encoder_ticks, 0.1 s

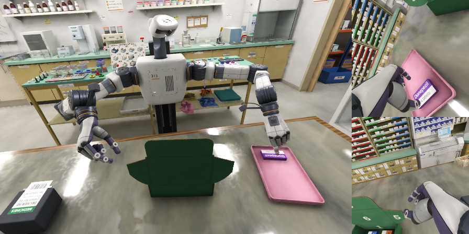R joints 71 49 -51 100 60 -61 84, 673 -182 225, 29 69 -67, 92 -38 0, 11, tips 15 28 124, 15 65 125, 6 44 75, -10 40 66, -21 39 59. L joints 78 77 -78 104 63 -57 9, 577 438 75, 11 32 -94, -95 32 0, 39, tips 15 -9 124, 15 -84 125, 6 -43 74, -10 -40 66, -21 -39 59. Torso joints 574. Base. Camera 1041 -15 569, -84 7 -53, 12 99 -5
2856,2609,1464,3182,2726,1351,3007,11,15,28,124,15,65,125,6,44,75,-10,40,66,-21,39,59,2933,2919,1166,3230,2762,1398,2146,39,15,-9,124,15,-84,125,6,-43,74,-10,-40,66,-21,-39,59,574,0,0,2048

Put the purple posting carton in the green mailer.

2856,2609,1464,3182,2727,1350,3007,11,15,28,125,15,65,125,6,44,75,-10,40,66,-20,39,59,2928,2924,1166,3232,2724,1371,2208,39,15,-9,124,15,-84,125,6,-43,73,-10,-40,66,-21,-39,59,574,0,0,2048
